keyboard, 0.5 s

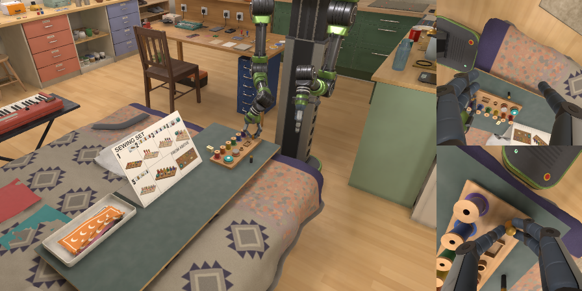R 188 993 1557, 7 100 1, 100 -7 4, 10, tips 0 -14 145, 12 13 146, -12 13 146. L 373 785 1332, -1 100 -1, -25 -1 -97, 100, tips 0 59 146, 12 -58 146, -12 -58 146. Base. Camera 1042, -1 56 83, 100 1 0

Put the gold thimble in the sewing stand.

R> f7 s1 x10 thumb 0 -1 1 index 0 1 1
